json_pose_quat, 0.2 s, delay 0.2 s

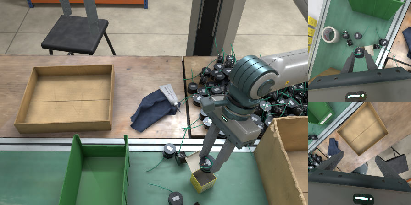R 653 9 291, 0 0 -100, 0 -100 0, 128. L 659 534 132, 29 1 -96, -29 -95 -10, 38. Camera 993 661 763, -45 -45 -77, -71 70 1
{"right": {"position": [0.653, 0.009, 0.291], "rotation": [0.001, 1.000, 0.000, -0.001], "gripper": 0.128}, "left": {"position": [0.659, 0.534, 0.132], "rotation": [0.030, -0.977, 0.151, -0.146], "gripper": 0.038}}

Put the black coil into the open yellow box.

{"right": {"position": [0.653, 0.009, 0.290], "rotation": [0.000, 1.000, 0.000, -0.001]}, "left": {"position": [0.658, 0.536, 0.109], "rotation": [0.031, -0.979, 0.142, -0.146], "gripper": 0.033}}
